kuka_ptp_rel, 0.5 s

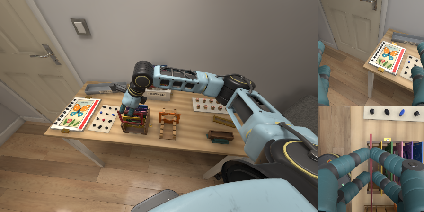R joints 73 38 -73 107 76 -73 96, 493 -32 998, 22 39 -89, 87 -50 0, 0, tips 19 -8 131, 19 5 131, -19 8 131, -19 -7 131. L joints 5 46 54 141 -112 93 -78, 413 404 1244, 93 -4 -36, -4 -100 1, 112, tips 19 66 131, 19 -66 131, -19 -66 131, -19 66 131. Torso joints 721. Base. Head -24 49. Camera 124 -31 1418, 60 -27 -75, -41 -91 0

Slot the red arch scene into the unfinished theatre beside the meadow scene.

R: PTP_REL {A1 -1.91, A2 1.33, A3 -0.14, A4 0.11, A5 -0.01, A6 1.75, A7 -1.20}
R: SET_thumb({thumb_x 0.0, thumb_y -1.2, thumb_z -0.4})
